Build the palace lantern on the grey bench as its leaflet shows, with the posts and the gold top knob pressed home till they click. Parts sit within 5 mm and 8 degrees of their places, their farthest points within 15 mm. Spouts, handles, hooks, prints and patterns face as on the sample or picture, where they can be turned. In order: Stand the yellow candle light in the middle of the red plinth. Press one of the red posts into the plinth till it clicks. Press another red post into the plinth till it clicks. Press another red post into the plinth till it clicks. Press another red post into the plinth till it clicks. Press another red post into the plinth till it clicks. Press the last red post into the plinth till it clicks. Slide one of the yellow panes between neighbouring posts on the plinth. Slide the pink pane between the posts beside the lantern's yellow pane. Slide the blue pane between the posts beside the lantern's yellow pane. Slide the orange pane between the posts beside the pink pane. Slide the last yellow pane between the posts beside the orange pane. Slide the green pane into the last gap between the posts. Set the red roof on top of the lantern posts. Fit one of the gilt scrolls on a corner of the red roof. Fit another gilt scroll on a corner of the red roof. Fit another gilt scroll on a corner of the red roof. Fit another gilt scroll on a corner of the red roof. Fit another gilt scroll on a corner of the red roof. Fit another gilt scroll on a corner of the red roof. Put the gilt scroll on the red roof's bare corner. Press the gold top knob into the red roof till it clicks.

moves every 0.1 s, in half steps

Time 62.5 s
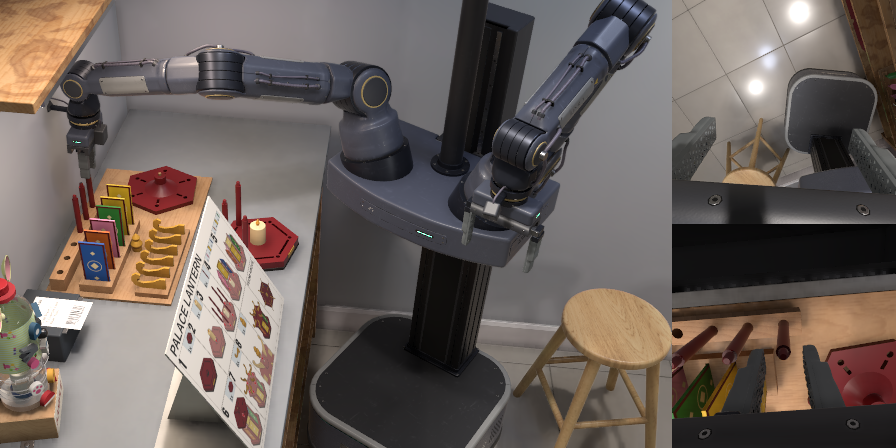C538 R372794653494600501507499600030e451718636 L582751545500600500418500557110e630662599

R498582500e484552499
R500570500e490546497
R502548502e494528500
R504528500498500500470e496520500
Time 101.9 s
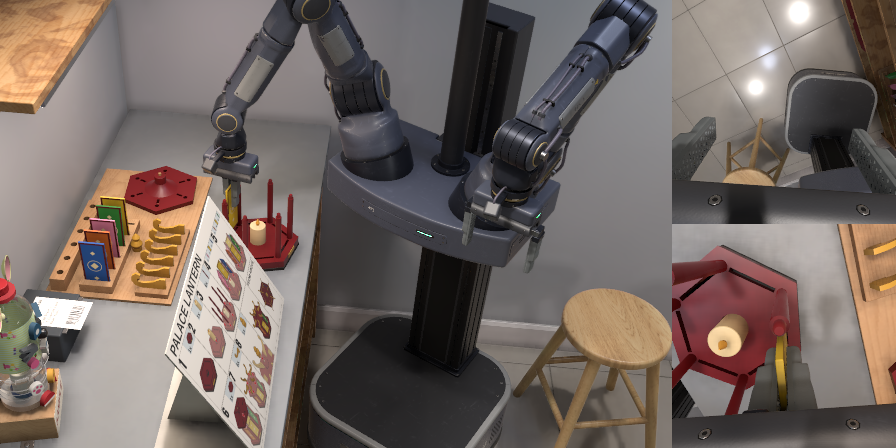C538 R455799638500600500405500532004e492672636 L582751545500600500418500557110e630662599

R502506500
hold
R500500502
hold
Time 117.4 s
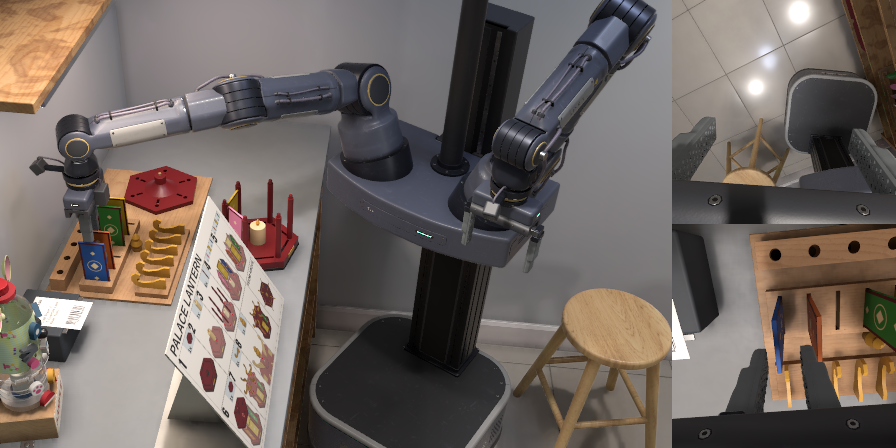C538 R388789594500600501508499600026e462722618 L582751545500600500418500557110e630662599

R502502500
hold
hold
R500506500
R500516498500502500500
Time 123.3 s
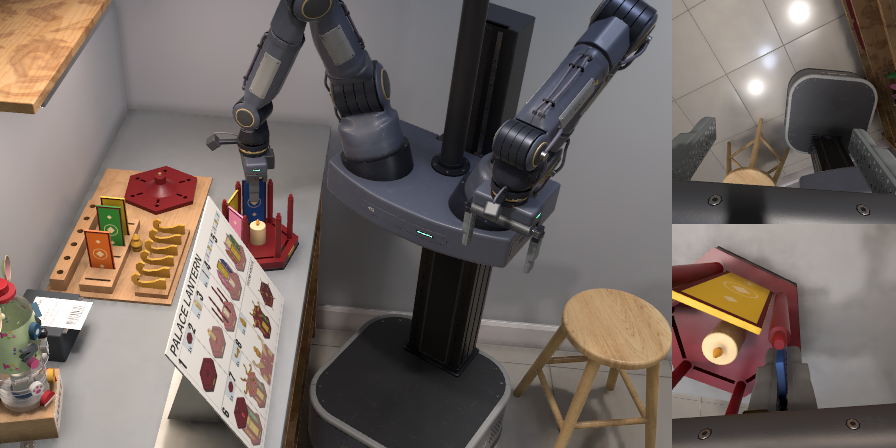C538 R466802648500600500480500598004e493671637 L582751545500600500418500557110e630662599

R500510502
R500510502
R500510502e489510491
R502512502e489510491
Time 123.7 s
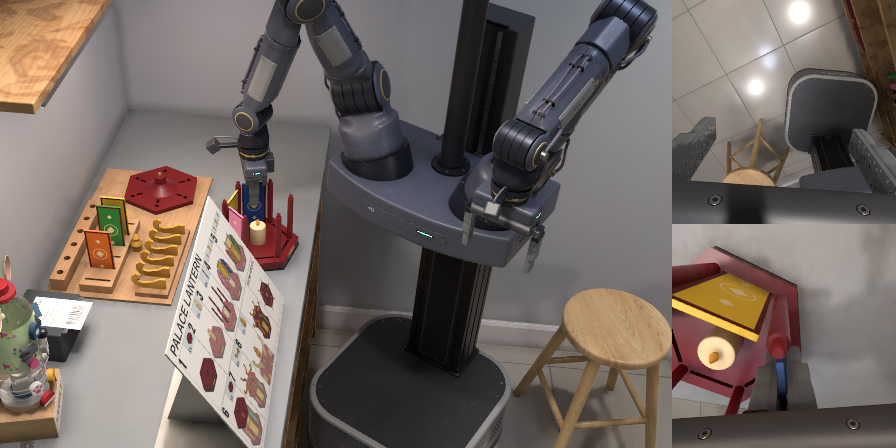C538 R466805648500600500480500598004e490673637 L582751545500600500418500557110e630662599

R502508500e490506497
R500504500500500500522e494502500
R500502502e496502500
Re498502500
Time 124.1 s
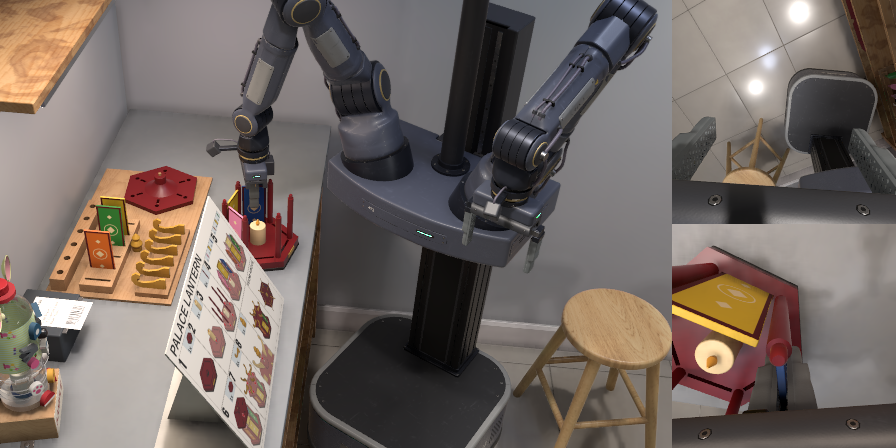C538 R466806648500600500480500598004e488674637 L582751545500600500418500557110e630662599

hold
hold
hold
hold
hold
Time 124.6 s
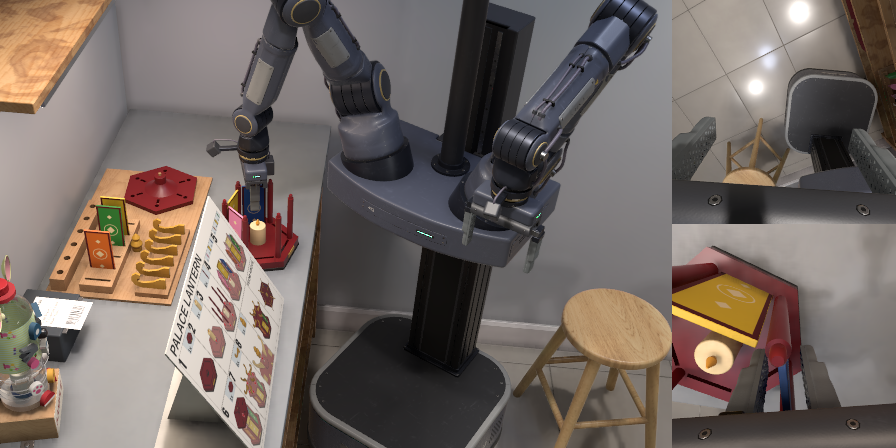C538 R466806648500600500480500598026e488674637 L582751545500600500418500557110e630662599

R500488502
R500470500
R500444500
R496424498
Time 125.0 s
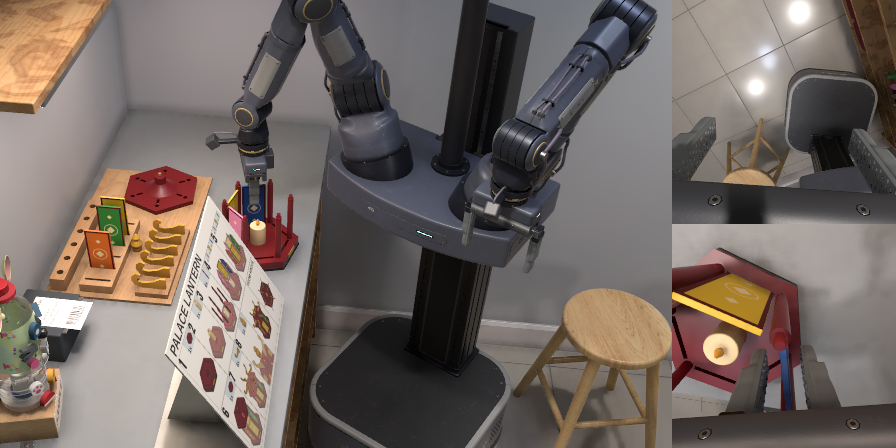C538 R466800648500600500480500598026e497670636 L582751545500600500418500557110e630662599

R490412495
R484408493502502500500e594482498
R479416489502504500500e575492493
R473424484e553498493
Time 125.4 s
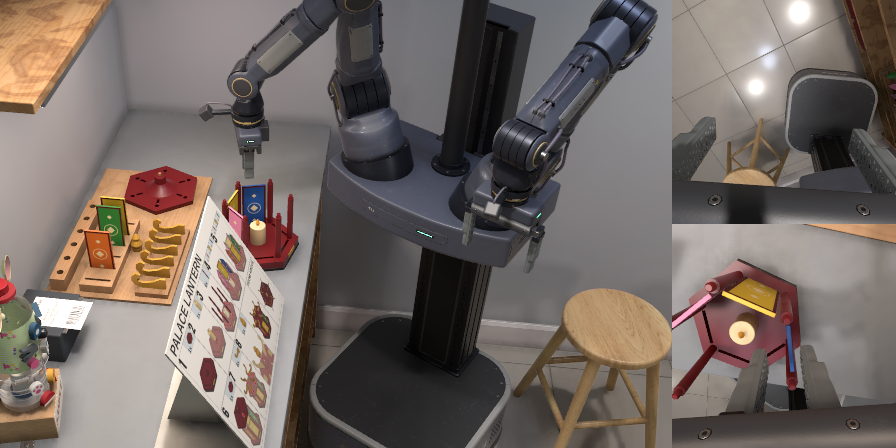C538 R463781646500600500481500598026e516666637 L582751545500600500418500557110e630662599

R465434482500504500500e527502492
R459444479500504500500e509506487
R453456475500504500500
R450468473500506500500
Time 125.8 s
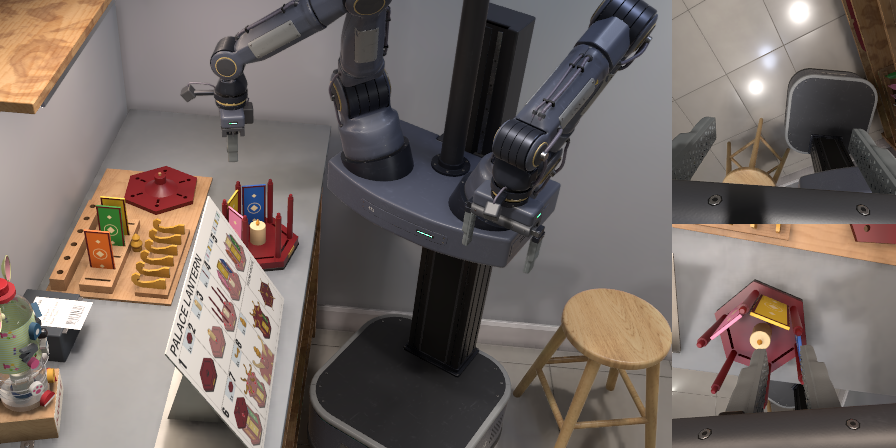C538 R454768641500600500484500599026e519666634 L582751545500600500418500557110e630662599

R442478468500506500500
R436488466500506500500
R428500461498508500500
R424510459498508500500e438536462
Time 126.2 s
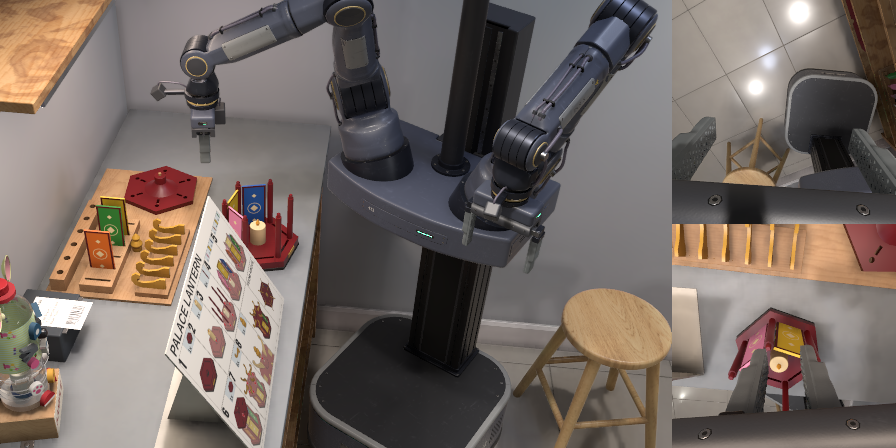C538 R440766633500600501489499599026e509671629 L582751545500600500418500557110e630662599

R419520455500508502500e433548456
R417528453500508502500e428554459
R415534453498508500500e426560465
R413538452498510500500e424568469
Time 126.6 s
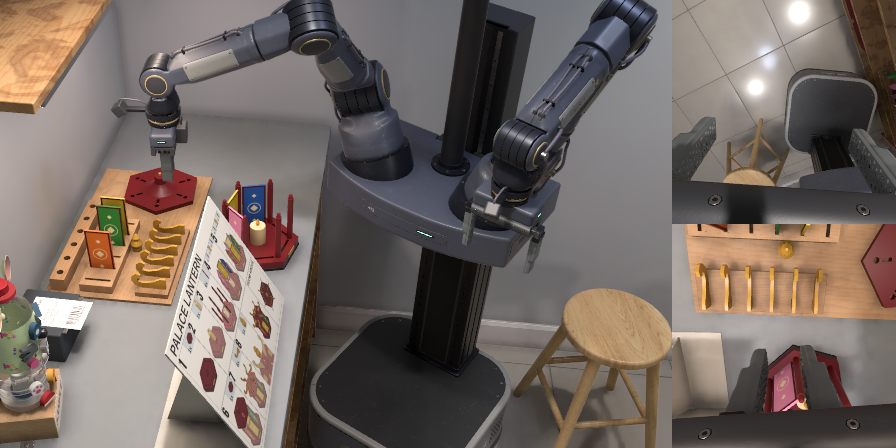C538 R421771622501600501495499600026e493683620 L582751545500600500418500557110e630662599

R413538452498510502500e427570475
R411536450498508502500e427576481
R413536450500508502500
R415538451500510502500
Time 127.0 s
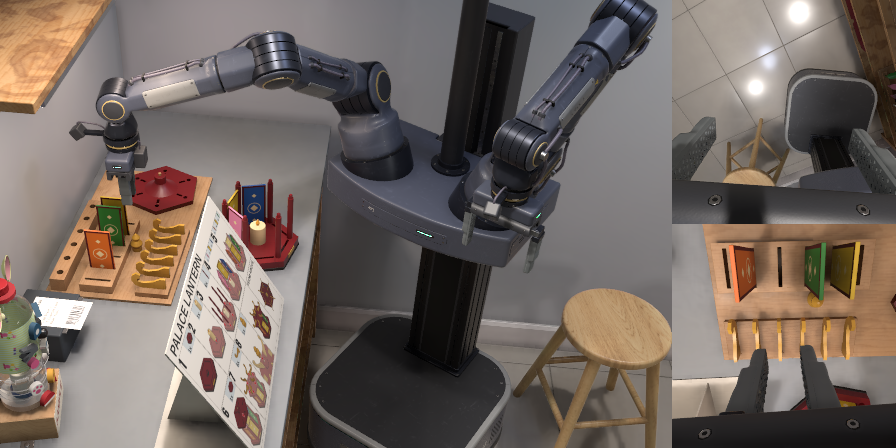C538 R402780611501600501502499600026e477699616 L582751545500600500418500557110e630662599

R426538459498508502500
R442538468498506502500
R465530480
R487520491
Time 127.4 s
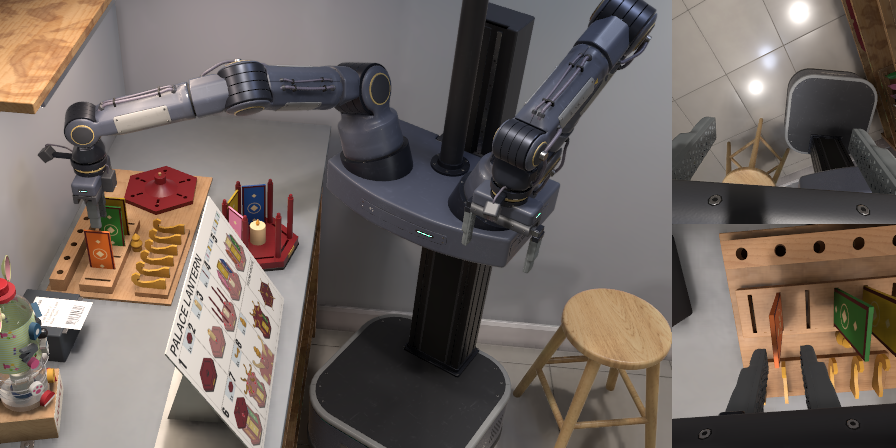C538 R389788604501600501507499600026e464714618 L582751545500600500418500557110e630662599

hold
R500500500
hold
hold
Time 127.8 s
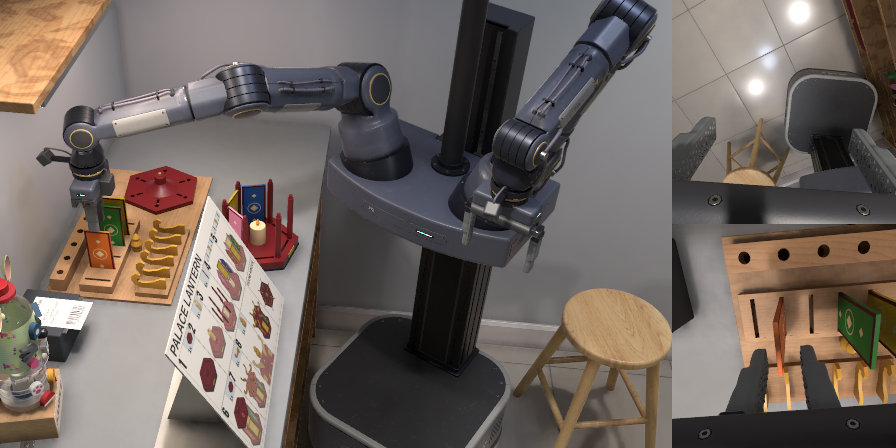C538 R388790604500600500507500600026e464715619 L582751545500600500418500557110e630662599

R502506500
R502516498500502500500
R500534500
R500548500
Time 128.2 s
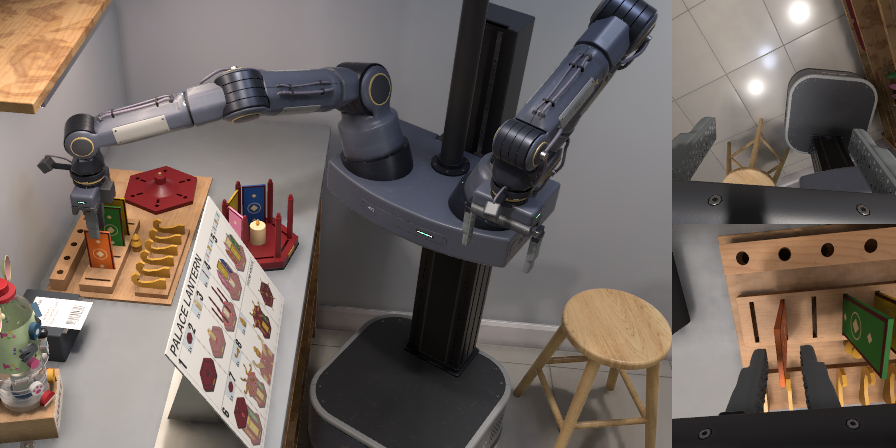C538 R388795603500600500508500600026e463718618 L582751545500600500418500557110e630662599

R502554502
R502552502
R502538502e496528494
R502522502500500500474
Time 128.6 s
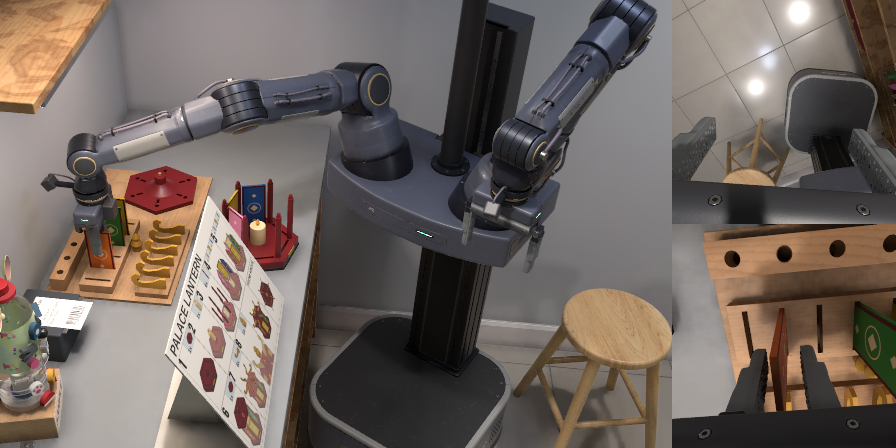C538 R388805603500600500508500600026e462723617 L582751545500600500418500557110e630662599

R502508502
R502504502
hold
hold
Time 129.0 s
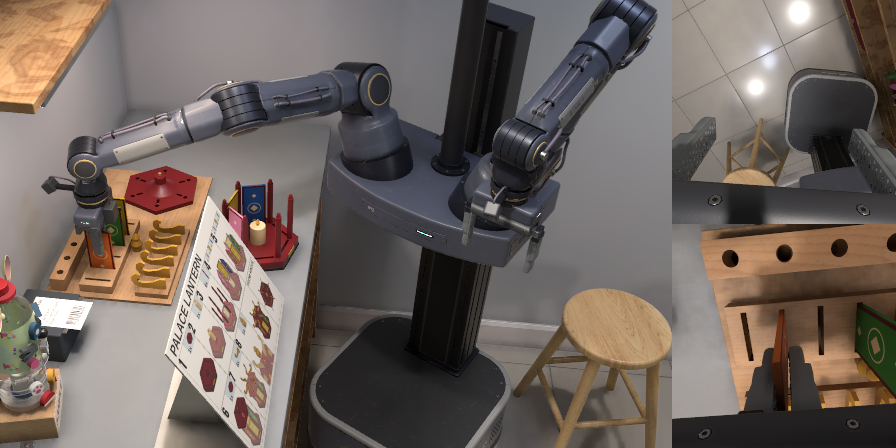C538 R388806603500600500508500600004e462725617 L582751545500600500418500557110e630662599

hold
hold
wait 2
R502484500
R502466500
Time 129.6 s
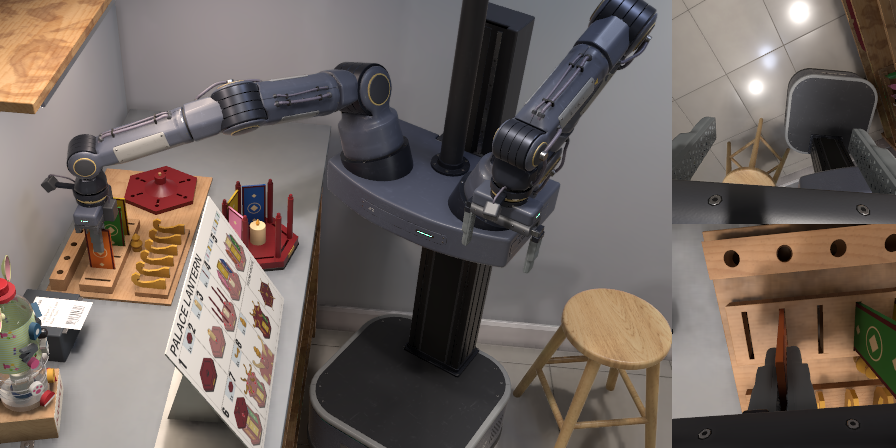C538 R388804603500600500508500600004e462724617 L582751545500600500418500557110e630662599

R506444502
R516430505500498500500
R546428509500494500500
R577436513500492500500e574416475
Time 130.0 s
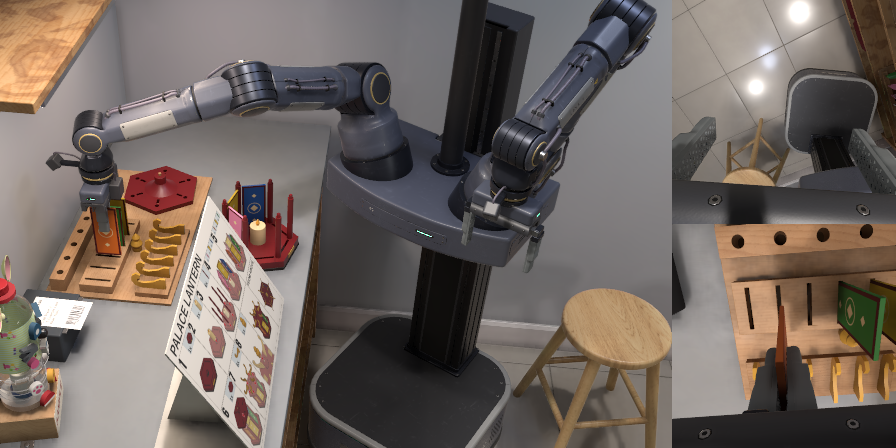C538 R395791604500600500505500600004e467713616 L582751545500600500418500557110e630662599

R597444516500492500500e588414475
R605454519500490500500
R607458519502490500500
R607458519502490500500
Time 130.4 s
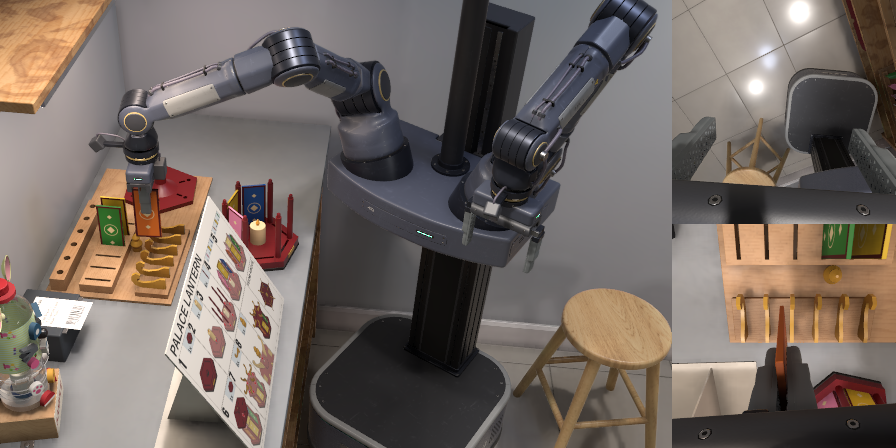C538 R417781608499600500498500600004e487694613 L582751545500600500418500557110e630662599

R607456521502490498500e591434512
R607456521500490498500e591440520
R607458519500490500500e594442528
R605458519502490500500e592448534
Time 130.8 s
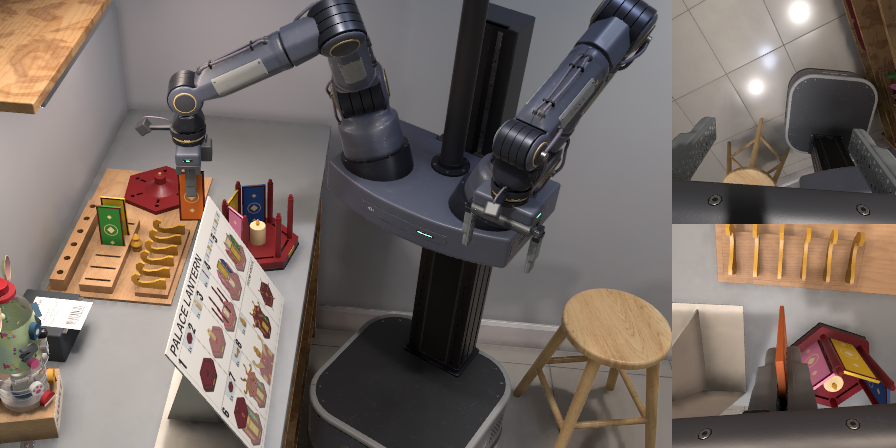C538 R437773611499600500492500600004e507679618 L582751545500600500418500557110e630662599

R607456519502490498500e596452540
R605460521500490498500e595462544
R601466520500490500500
R593476518500492500500
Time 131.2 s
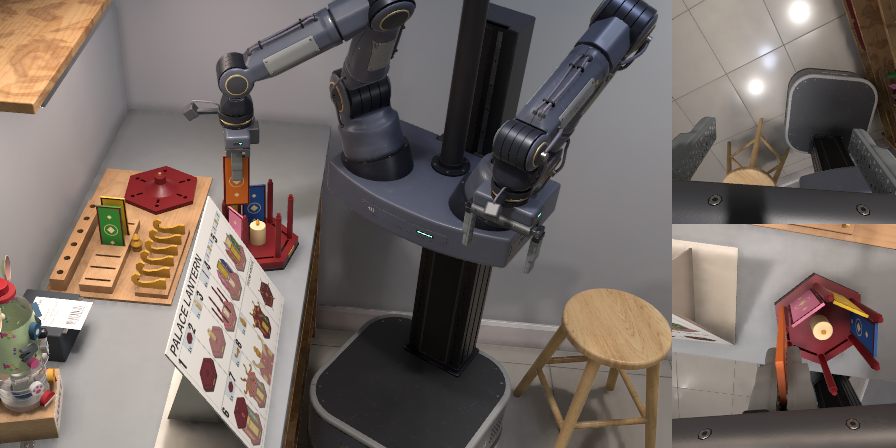C538 R462764615499600499483500599004e529670628 L582751545500600500418500557110e630662599

R573504515502494498500
R556532509502494498500
R530566506
R510590505
